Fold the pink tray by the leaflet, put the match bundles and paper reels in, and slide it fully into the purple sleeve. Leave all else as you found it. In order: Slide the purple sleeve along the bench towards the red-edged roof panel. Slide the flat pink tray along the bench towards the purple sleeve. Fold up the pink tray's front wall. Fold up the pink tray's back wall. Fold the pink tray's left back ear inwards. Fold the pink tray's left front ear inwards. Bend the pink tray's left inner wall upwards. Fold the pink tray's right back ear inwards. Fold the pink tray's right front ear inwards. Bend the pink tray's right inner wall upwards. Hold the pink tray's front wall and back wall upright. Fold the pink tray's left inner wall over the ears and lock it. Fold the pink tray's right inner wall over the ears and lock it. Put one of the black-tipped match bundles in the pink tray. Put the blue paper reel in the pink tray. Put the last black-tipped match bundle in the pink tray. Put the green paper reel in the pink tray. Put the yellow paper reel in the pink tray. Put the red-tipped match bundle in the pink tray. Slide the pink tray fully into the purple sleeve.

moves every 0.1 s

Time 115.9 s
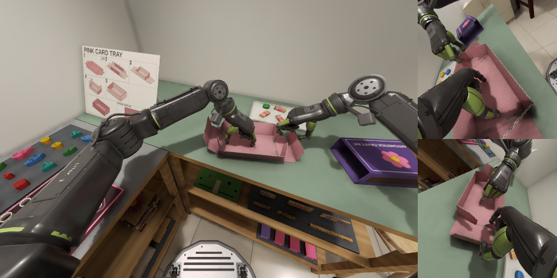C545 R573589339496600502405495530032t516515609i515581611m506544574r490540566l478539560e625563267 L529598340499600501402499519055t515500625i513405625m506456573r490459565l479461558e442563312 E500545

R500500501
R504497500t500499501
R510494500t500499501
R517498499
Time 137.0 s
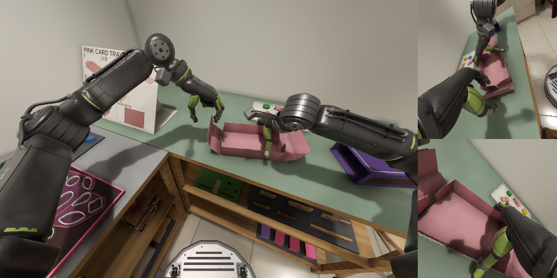C545 R549594338499600498513503599096t514464607i521627609m504629609r487626609l471619591e615558282 L495571342501600499400501491051t515486625i523420626m506420625r490460566l478461560e415552306 E500545

L468502497500489504500t500491499i500504499m500504499r500500498l501499498e474497488
Re502501498 L481507499500495502500t500496500i500505500m500504500r500499500l501500500
L491513501t500495499m500504499r500500499l500500499
L495516502499501500500t500500501m500503500r500500501l500500501
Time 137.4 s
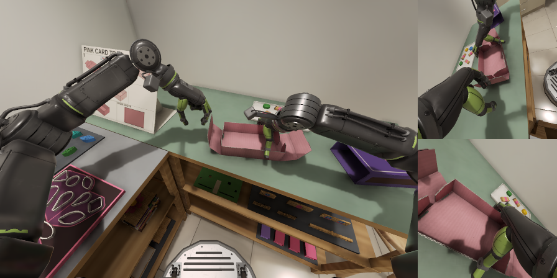C545 R549593338499600498513502599096t514464607i521627609m504629609r487626609l471619591e616557282 L487574342498600499401498484041t515480624i523424626m506424625r490460565l479461559e407552303 E500545

L497519501499503500500t500494499i500503499m500503499
L500519501500504500500t500501501i500501500m500501501
L507516500501505500500t500501500
Rt501503502 L518506498500506500500
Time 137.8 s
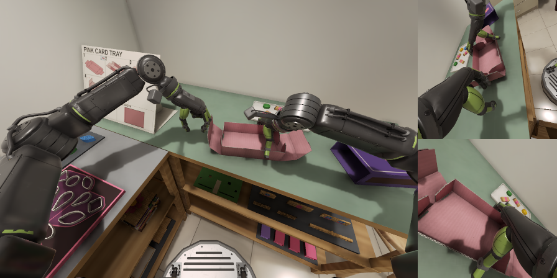C545 R549593338499600498513502599096t514464607i521627609m504629609r487626609l471619591e616557282 L489582342498600499400498491039t515480625i523426626m506425626r490460566l479461560e407557303 E500545

L526497497500507500500t500500499i500501500m500501500
L529493497500508500500t500499500
L529492498500509500500t500497500i500502500m500502500
Rt500503502 L528493498500509500500t500493499i500503499m500503499r500500498l500500498
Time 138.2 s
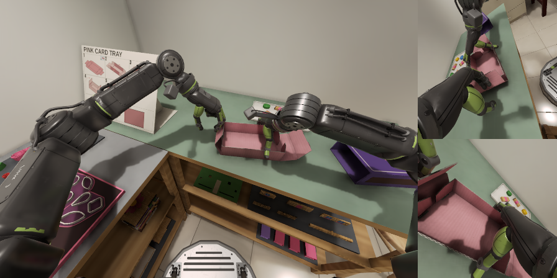C545 R549593338499600498513502599096t515464607i521627609m504629609r487626609l471619591e615557282 L501579341498600498400498503036t515478624i523427626m506427625r490460566l479461560e418555307 E500545

L527496498501509500500t501490498i500505499m500505498r500500497l501500497
L525500497501509500500t500501500i500501500m501500500r500500501l500500501
L522504497500507500500r500500502l500500502
L517507498500504500500l500500502e514500503
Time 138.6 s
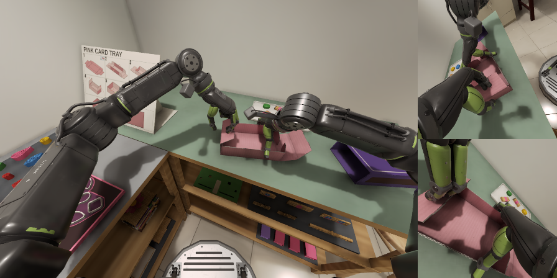C545 R549593338499600498513502599096t514464607i521627609m504629609r487626609l471619591e615557282 L512580340498600499401498515033t515477624i523429625m507429625r490460566l478461560e429555310 E500545

L511509498t500502501m500499501
L506511499m500501500
L504513499
L502514499
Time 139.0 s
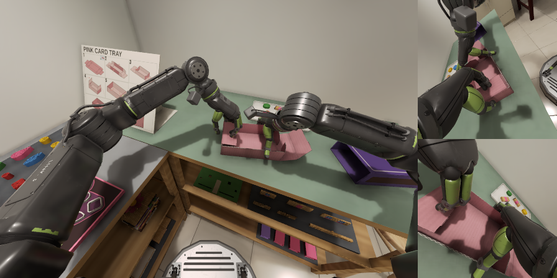C545 R549593338499600498513503599096t514464607i521627609m504629609r487626609l471619591e615557282 L515585340498600499401498515033t515478625i523429625m507431625r490460566l479461560e431556311 E500545

L500514499t500499500i500501500m499499501
L499514500
L499514500t500497499m500500501
L498513500t500492498i500502499m500503499r500500498l500500499
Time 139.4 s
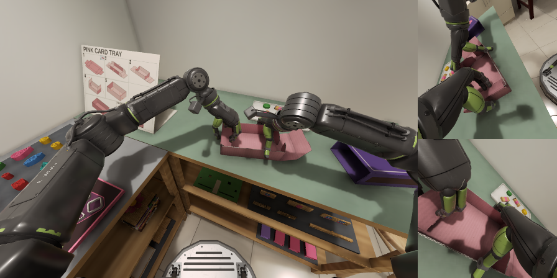C545 R549593338499600498513503599096t514464607i521627609m504629609r487626609l471619590e615557282 L515591340498600499401498515031t515476624i523430625m506430626r490460566l479461560e430560311 E500545

L498511500i500502500r500500497l500500497
L498509500t500494499i500502500m500503499
L497507500r500499498l501500498
Lt500498500i500502500m500502500r500499498
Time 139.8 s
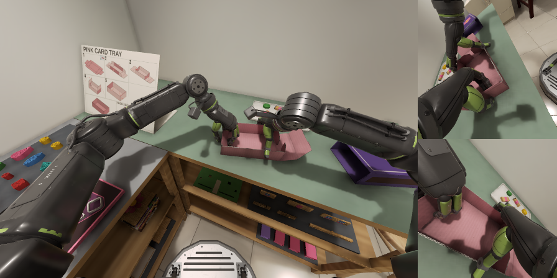C545 R549593338499600498513503599096t514464607i521627609m504629609r487626609l471619590e615557282 L514595340498600499401498515021t515469623i523432625m506433624r490459563l479461557e429563310 E500545

L498501499t500498500m500502500
Li500502500m500502500
Lt500498500i500503500m500503500
L499499500t500498500
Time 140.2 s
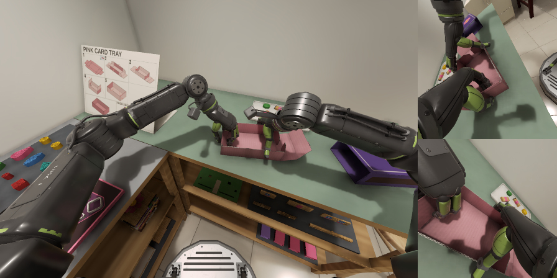C545 R549593338499600498513503599096t514464607i521627609m504629609r487626609l471619590e615557282 L514595340498600499401498515018t515467623i523433625m506434625r490459562l479461557e429563310 E500545

L499498500
Lt500497499i500503499m500503499
Lt500496499i500504499m500504499
Lt500495499i500505499m500505499l500499499
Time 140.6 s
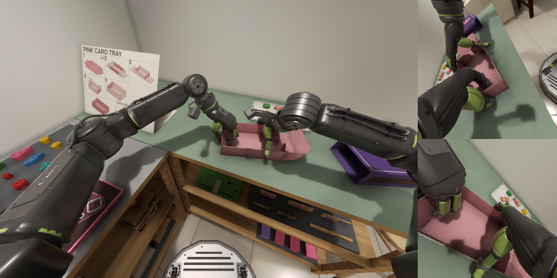C545 R549593338499600498513503599096t514464607i521627609m504629609r487626609l471619590e615557282 L514595340498600499401498515017t516466623i524434625m506435625r490459562l479461557e429563310 E500545

Lt500494499m500505499r500500499
Lt500493498i499505499m500506498l500499499
Lt501491498i499506499m500506498r500500499l500500499
Lt501490497i499506498m500507497r500500499l500500499
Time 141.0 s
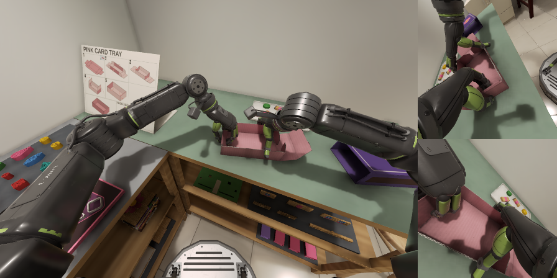C545 R549593338499600498513502599096t514464607i521627609m504629609r487626609l471619590e615557282 L514595340498600499401498515014t516465623i524436625m507436625r490459561l479460555e429563310 E500545

Lt501489496i499506498r500500498l500500499
Lt501488496i499507498m499508497r500499498l500500499
Lt501487496l500500499
Lt501486495i499507498l500499499
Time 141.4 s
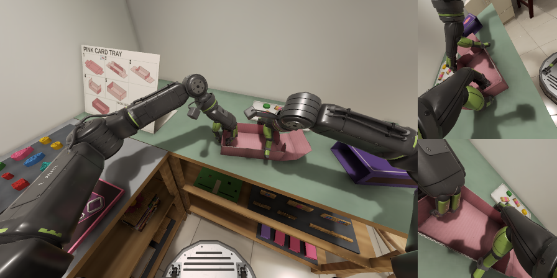C545 R549593338499600498513502599096t514464607i521627609m504629609r487626609l471619590e615557282 L513595340498600499401498515010t516464623i523438625m506439624r490458559l478460554e429563310 E500545

Rt501503502 Lt501485494i499507498m500508497r500500499
L500497499t502484494i499507498l501499499
Lt502483494i499508498m500508497r500500499
Lt502482493m499509496r499499499l500500499
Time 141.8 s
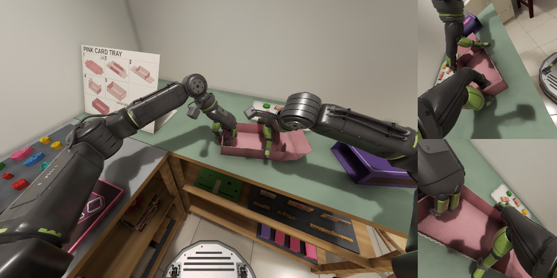C545 R549593338499600498513502599096t514464606i521627609m504629609r487626609l471619590e615557282 L513595340498600499401498515006t515462623i523441624m507441624r490458558l479459553e429563310 E500545

Lt502480492i499507498m499508497r499499498l500500499
Lt502479492i499508498m499508497l500500499
Lm500508497l500500499
Rt501504503 Lt503479491i499508497m500509496
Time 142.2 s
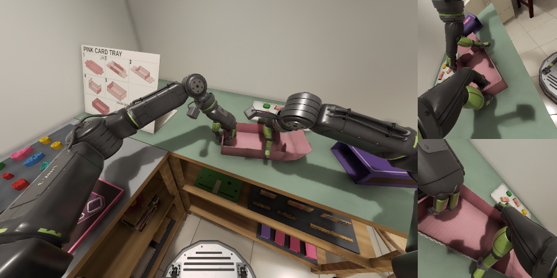C545 R549593338499600498513502599096t514464606i521627609m504629609r487626609l471619590e616557282 L513595340498600499401498515003t515461623i523443625m506443624r490457556l478459552e429563310 E500545

hold
hold
Lt503481492i499506498m499507497
L502501498t502485494i500504498m499505497
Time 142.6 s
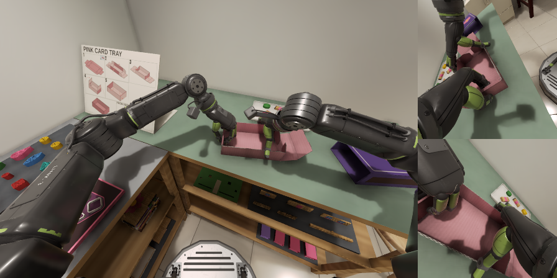C545 R549593338499600498513502599096t514464607i521627609m504629609r487626609l471619590e616557282 L513595340498600499401498515003t515461623i523443624m506443624r489457556l478459552e429563310 E500545

L502506498t502489496i500502499m499504498r500499499
L502510498t502491497i500501500m500503499
L502514498t502492497i500500501m500502499
L501516498t501493497i500499500m500500501
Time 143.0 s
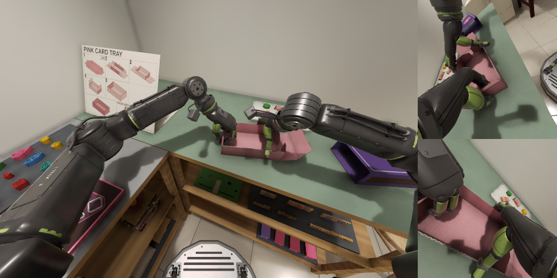C545 R549593338499600498514502599096t514464607i521627609m504629609r487626609l471619590e616557283 L514596341499600501401499515005t515463623i523443625m506444623r490456554l478459551e429564310 E500545

L500518498t501493498i500501499m500501500
L500519498
Ri500499501 L499519498t500492498m500500499r500500502
L498518498i500499500
L498519498m500499500
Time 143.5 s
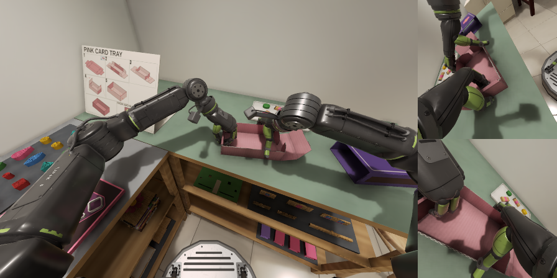C545 R549593338499600498513502599096t515464607i521628608m504629609r487626608l471619590e615557283 L514597341499600502401499516007t515466624i523443624m506444623r490457553l478459551e429565310 E500545

Rt500503502 L498520498t500491498
hold
R500500501500500500500 L500500501500500500500
hold
Rt500504502m500499501 Li500501500m500501500
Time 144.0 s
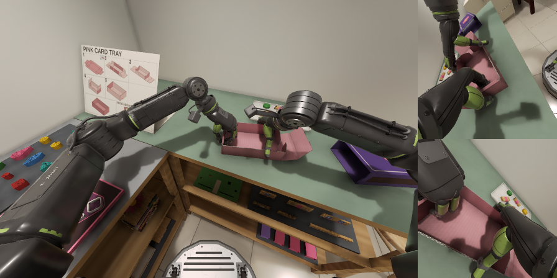C545 R549593338499600496513504599096t514465607i521628609m504629609r487626609l471619590e615557282 L514596341499600503401498516006t515464624i523442624m506443624r490457554l478459551e429564309 E500545

Ri501498501
Rt501504503
hold
Ri500499501 L499503499
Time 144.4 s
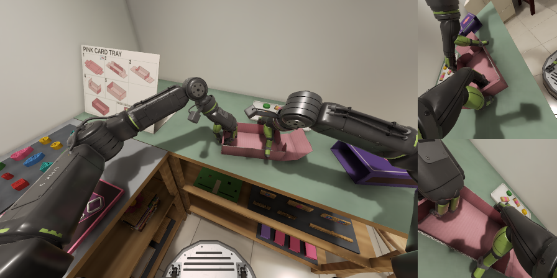C545 R549593338499600497513503599096t514465607i521627609m504628610r487626609l471619590e615557282 L514596341499600503401498516006t515464624i523443624m506443624r490456555l478459551e429564310 E500545

Rt501503502 L499506498498499500500
L498508498497499499500
Ri500498501 L497511498496499499500
Rt501502502 L497513498
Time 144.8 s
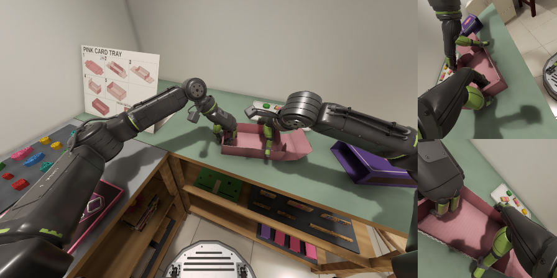C545 R549593338499600497513503599096t514465607i521627609m504628610r487626609l471619590e615557282 L514597341501600501401500515007t515465624i523443624m506444624r490456554l478459551e428565310 E500545

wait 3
Rr500499501
L497515498
L497518498
Rr500498501 L496519498
Ri500497502m500499501l500499500 L496520498
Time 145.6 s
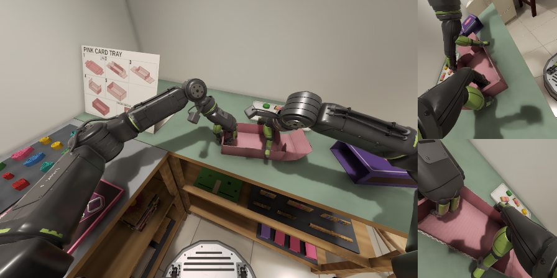C545 R549593338499600497513503599096t514466608i521627609m504628610r487626609l471619590e615557283 L515597341501600502401501515007t515466624i523443624m506444623r490457554l478459551e428565310 E500545

L496521498
L496522498
Rm500499501
L495522498
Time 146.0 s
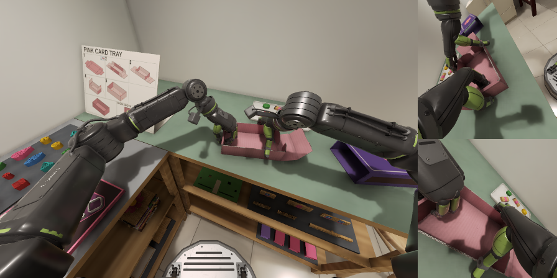C545 R549593338499600497513503599096t514466608i521627609m504627611r487625609l472616593e615557283 L515597341501600503401501515008t515467625i523443624m506444623r490457553l478459551e429566310 E500545

R499500501500500500500 L499500501500500500500t501490497
hold
Rt501503502 Lm500501500
hold
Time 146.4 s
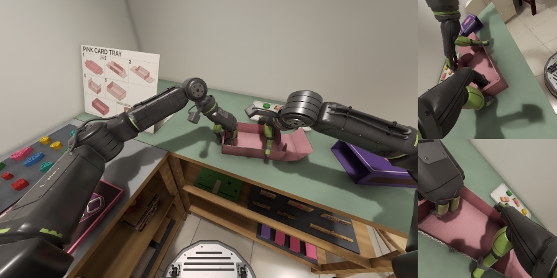C545 R549593338499600497514503599096t515466608i521626610m504626611r487624610l472616593e615557282 L515596341501600504401500516006t515465624i523443624m506444624r490456555l478459551e429565309 E500545

Ri501498502
L499504498
L498510498497499500500
L497515497496499500500
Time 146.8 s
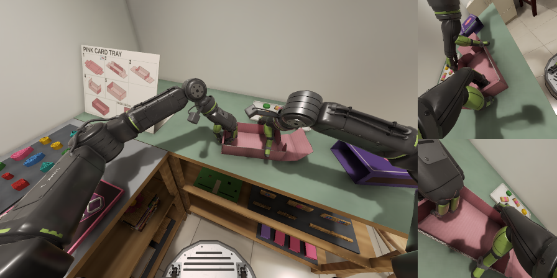C545 R549593338499600497514503599096t515466609i521626610m504626611r487624610l472616593e615557282 L515597341502600503401501515007t515466624i523443624m506444624r490456554l478459551e429566310 E500545

Rl500502498 L496520497496499501500
Rt500502502i500497502 L495523497
hold
Rt500503502m500499501r499499501
L494522497495499501500
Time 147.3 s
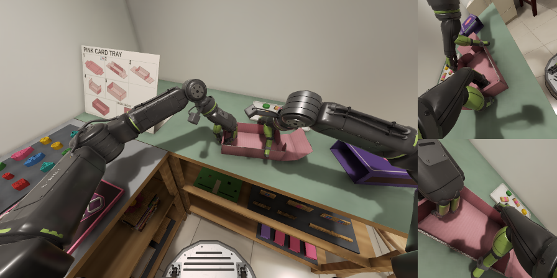C545 R549593339499600497513503599096t515466609i521627610m504626612r487625610l472616593e615557283 L515597342502600503401501515008t515467624i523443624m506445624r490457553l478459551e429566310 E500545

hold
hold
Ri501496502r500498501l500501499 L495506497490499502500t501487496i500502500m500501499r500500503
L495493497484499504500t503477492i499506498m500505497r500501504l501500501
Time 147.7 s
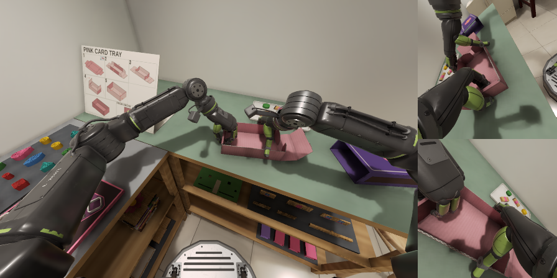C545 R549593339499600497513503599096t515466609i521626610m504625612r487624610l472616593e615557283 L514596341499600498401500515007t514466624i523444624m506444624r490457554l478459551e430565310 E500545

L497492498488499502500t505469487i498510496m499510495r500501503
L498495498i498510496m499511495r500501501l501500500
Rr500499501 Li498510496m499511495
L499497499499499499500
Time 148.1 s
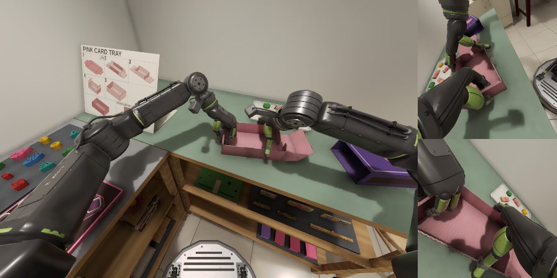C545 R549592338499600497513503599096t514466609i522625611m504625612r487624610l472616593e615557282 L514595340497599489401499515001t513462624i522446623m505446623r490457556l478459552e432564310 E500545

Lt505472487r500500499
Rr500498501 Ll500499499
hold
Ri500498501
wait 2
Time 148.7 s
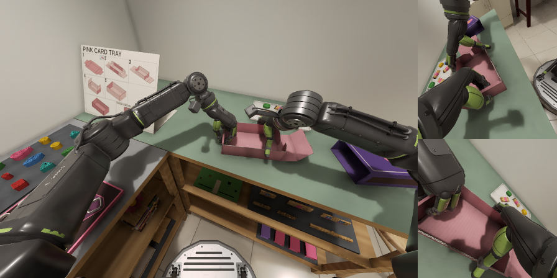C545 R549592338499600497513503599096t514466609i522625610m504625612r487623611l472616593e615557282 L514595340497599488401499515001t513462624i522446623m504446623r490457556l478458551e432564310 E500545

L499501499t504477490i500507497m501507496
Ri499498502 L499505499t504482493i500504499m501505498
L499508499t503485494i500503499m501503498
Rt501503502 L499513498499499500500t503487496i499502500m500503499
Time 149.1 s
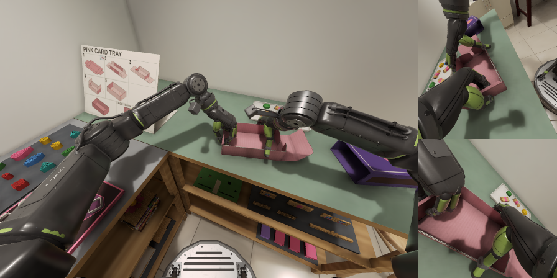C545 R549592338499600497513503599096t514467609i521625611m504625612r487623611l472616593e615557282 L514595340498599489401500515002t514463624i523446624m506446623r490456555l478458551e432565310 E500545

L499517498t502488496i500501499m500502499
L498520498t502488497m500501500
L498520498t502489497i500499500
Ri500497502 L497520498m500500501
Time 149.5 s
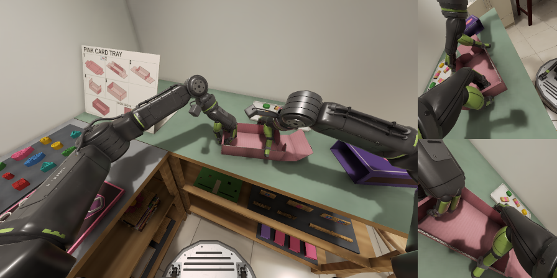C545 R549593339499600497513503599096t515467609i521626611m504625612r487623611l472616593e615557283 L514596340499600491401500515004t515465625i523446623m506447623r490457554l478458551e432566311 E500545

L497520498t502489497
L496521497m500499500
hold
L496521497
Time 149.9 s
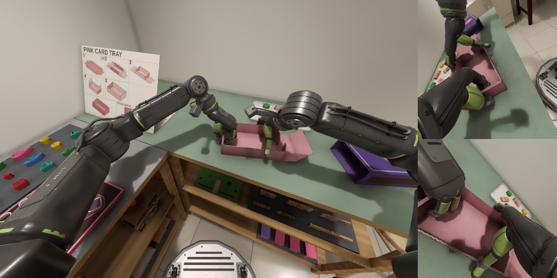C545 R549593339499600497513503599096t515467609i522626611m504625612r488623611l472616593e615557283 L514596340499600491401500515005t515466625i523446624m506446623r490457553l478458551e432566310 E500545

R499500501500500500500 L499500501500500500500i500499500
hold
Rm500499500r500498501
hold
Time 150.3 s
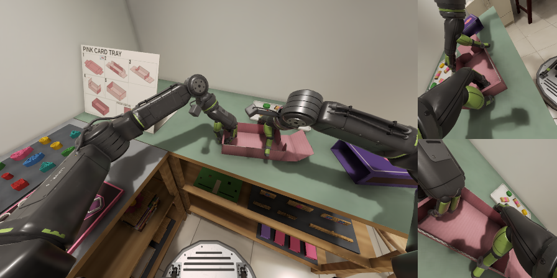C545 R549592339499600497513503599096t515467609i521625611m504625612r487623611l472616593e615557282 L514596341498600493401499515004t515464625i523445624m506445624r490457555l478458551e432565310 E500545

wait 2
L499503498
L499507497t501491497
Ri501498501 L498510497
L497513497
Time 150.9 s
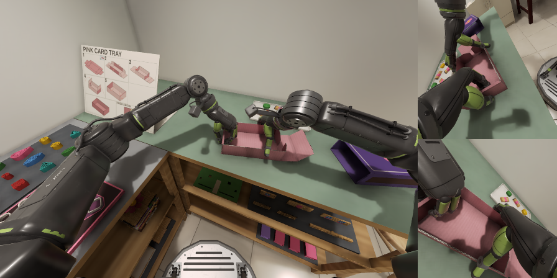C545 R549592339498600497513503599096t515467609i521625611m504624612r487623611l472616593e615557282 L514596341499600493401500515005t515465625i523445624m506446623r490457554l478458551e432566310 E500545

R499500499t500502502 L497514497
hold
L496514497t500490497
R499499500t500502502i500497502r500498501 L499499500500500500500
Rm500500501
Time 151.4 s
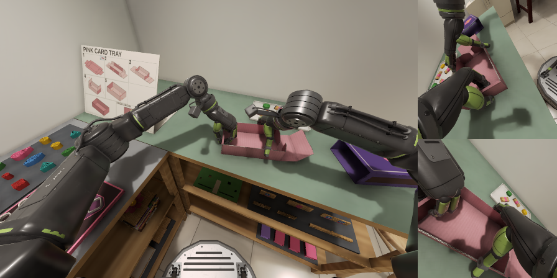C545 R549592339499600497513503599096t515468611i521625611m504624612r487623611l472616593e615557282 L514596341498600494401499516004t516464624i523445624m506445624r490457555l478458551e432566310 E500545

Rt500503501
Rt500503501i501496502m500499501l499500500
Rt500503502i501495503m500498501
Ri501496503 L499502498
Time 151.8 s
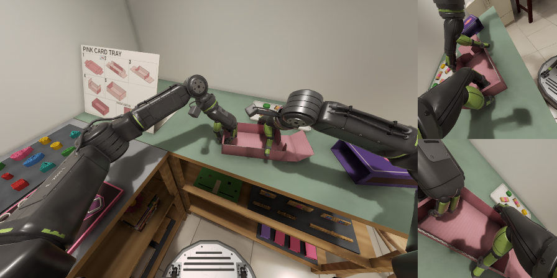C545 R549592338498600497513503599096t515468611i521624611m504624613r487622611l472615594e615557282 L514596341499600494401500516004t516464624i523445624m506445624r490457555l478458551e432566310 E500545

Rl500501499 L498505498498499499500
Rt500504502i501496502r500498501 L498509498
Rt499504502i500494503m500498501l500500499 L497512497497499500500
Rm500497501 L496514497
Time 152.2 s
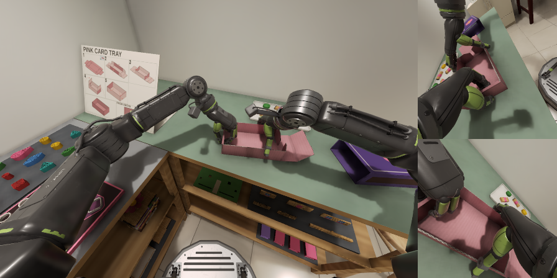C545 R549592339498600497513503599096t515469612i521624612m504623614r487622612l472614595e615557282 L514596341500600493401501515005t515465625i523445624m506446623r490457554l478458551e431567310 E500545

Rt499505503m500497502r501497502
L496514497497499501500
Rl499501499
R499499500t499504502i501495503m500496501r500497502 L499499500500500500500
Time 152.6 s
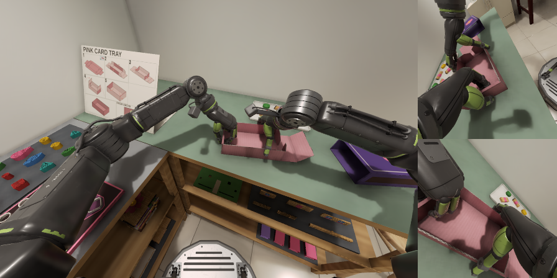C545 R549592339499600497513503599096t515472613i521623612m504622615r487621612l472613596e615557283 L514596341500600493401501515005t515465625i523445624m506446623r490457554l478458551e431567310 E500545

hold
R499499499t499504502i501495503m500496502r500497502l499501500
hold
hold
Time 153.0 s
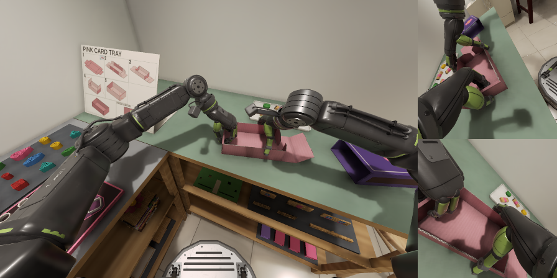C545 R549592339499600497513503599096t515473614i521622613m504621616r487620613l471613596e615556282 L514596341500600494401501515004t515464624i523445624m506445624r490457555l478458551e432566310 E500545

Rt500502501i501498502m500498501l500501499 L499502499
Rt500501501m500499501 L498506498498499499500
Rt499500500i501498501r501498501 L497509498
Rm500499500 L497513497497499500500
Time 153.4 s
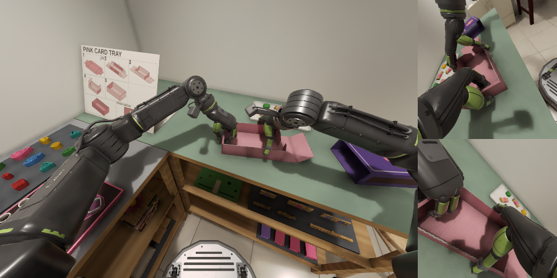C545 R549592339499600498513503599096t515473615i521623613m504622616r487621613l471614595e615557282 L514596341501600494401502515005t515465625i523445624m506445623r490456555l478458551e431567310 E500545

Rt499499499r500498501 L496515497
Ri500498501m500500499r500499501
hold
R499499500 L499499500500500500500
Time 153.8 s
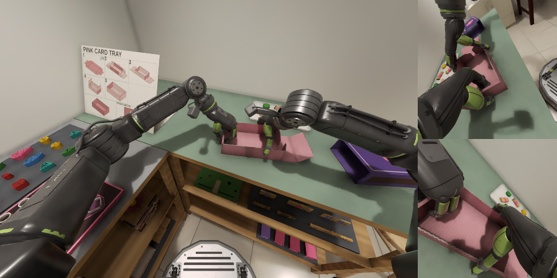C545 R549592339499600497513503599096t515473614i521623612m504622615r487621613l471614595e615557283 L514596341501600494401502515005t515465625i523445624m506446623r490456554l478458551e431567310 E500545

Rt500499500r500498501
hold
hold
hold
Rt500501500i500497502m500499501r501497501 L499501499
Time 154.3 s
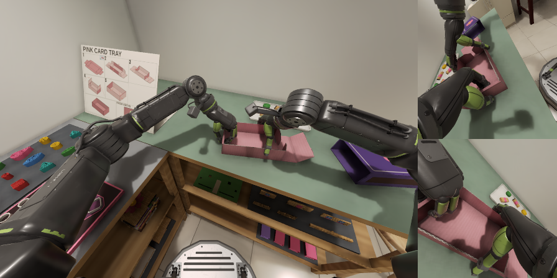C545 R549592339499600497513503599096t515471614i521623613m504622615r487621613l471614595e615556282 L514596341501600494401502515004t515464624i523445624m506445624r490457555l478458551e431567309 E500545

L499505498498499500500
Ri501497502 L498508497498499501500
Rr501499500 L497512497497500502500
Ri501498501 L497514497497500502500
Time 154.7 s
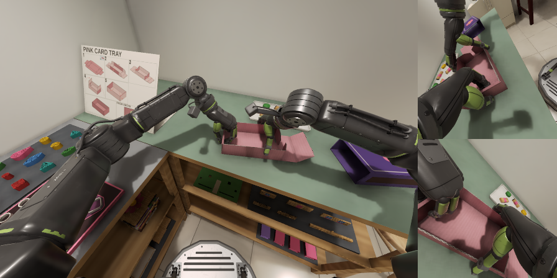C545 R549592339498600497513503599096t515472614i521623613m504622615r488621613l471614595e615556282 L514596341501600493401502515005t515465625i523445624m506445623r490457554l478458551e431567310 E500545

L497515497
Rt500499500r500499500
Ri500498501 L496514497
Rr500500501
Ri500499501m501500500r500501500 L496512497498499501500
R499498499i500500501m501500500r500499500 L496505496501499501500t500494498i501499501m500499501l501502502
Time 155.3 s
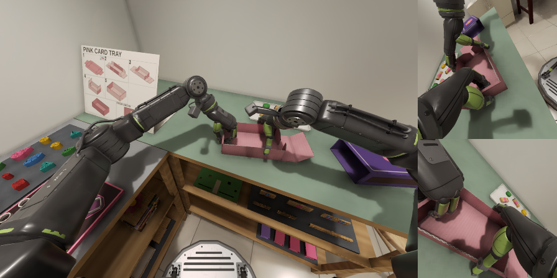C545 R549592339499600497513503599096t515471614i521623612m504622615r488622613l471614595e615556283 L514596341500600494401501515004t515465624i523445624m506446623r490457554l478458551e431567310 E500545

R499494499t500499499i500502499m500502499r500501498l500501499 L496499496503499501500t500501499i501495501m500494501r500502506l501503507
R499489499t500496497i500503497m499504497r500503497l500504497 L497497497502499500500t500504500i501493501m500493501r500502508l501502508
R499484499t500493494i500505495m499507494r500508494l498508492 L498496498t500509500i500492501m500491501r500502507l501501506
R500478499t500494494i500505495m500506494r500508493l498508492 L499497499t500507501i500494501r500501505l501500503
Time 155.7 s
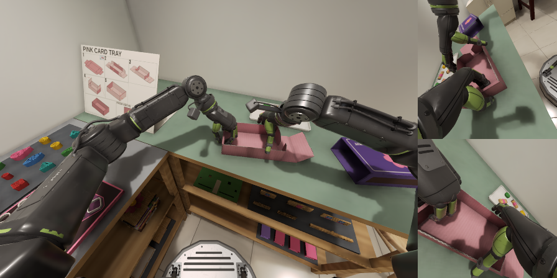C545 R549589339499600497513503599096t515469612i521626611m504625613r488623610l471617592e615555283 L514595340499600497401499514012t515466624i524439625m506439625r490459560l478461557e430567309 E500545

R500473500501498500500m500504496r500506495l499505494 L500498499500500500500t500507500i500494500m500494500r500501505
R501471500501491500500t500499498l499504495 L500498499i500496500r500500506l500500501
R502472498501485500500l499503496 L500499499t500506500i500494500m500494500r500500506
R508476497501483499500 L501499499t500504500r500500506
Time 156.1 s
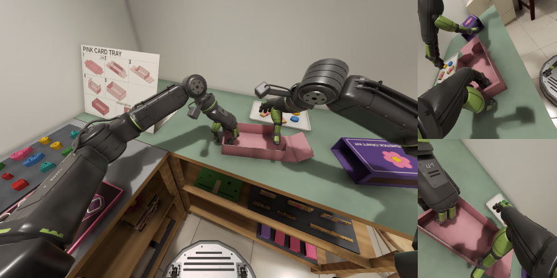C545 R550576339499600498501502600096t515464606i521630607m504630608r487631605l469624584e616551281 L514595340499600497401500514028t515475624i524432625m506432625r490460566l479461560e430566309 E500545

R513482496500483499500l500501499 L502500498t500506500i500494500m500494500
R520489495500483500500 L503501498
R525493493500483500500 L503501499t500506500i500495500m500495500
R527495492501482500500 L503501499i500496500r500500502
